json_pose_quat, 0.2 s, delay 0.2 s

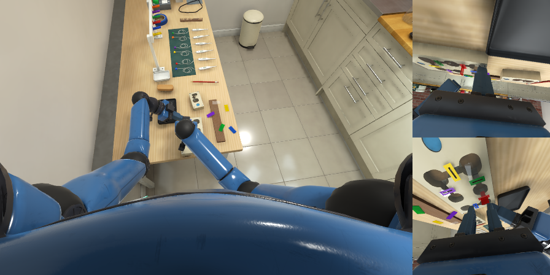R 510 90 78, 55 8 -83, 0 100 10, 27. L 569 124 48, 1 -70 -72, 100 2 0, 0. Camera 91 0 821, 43 -1 -90, -1 -100 0
{"right": {"position": [0.510, 0.090, 0.078], "rotation": [0.287, 0.012, 0.957, 0.048], "gripper": 0.027}, "left": {"position": [0.569, 0.124, 0.048], "rotation": [0.269, 0.649, 0.662, -0.263], "gripper": 0.000}}

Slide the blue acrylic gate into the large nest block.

{"right": {"position": [0.509, 0.022, 0.082], "rotation": [0.264, 0.326, 0.883, 0.210], "gripper": 0.031}, "left": {"position": [0.569, 0.124, 0.047], "rotation": [0.266, 0.650, 0.661, -0.263]}}
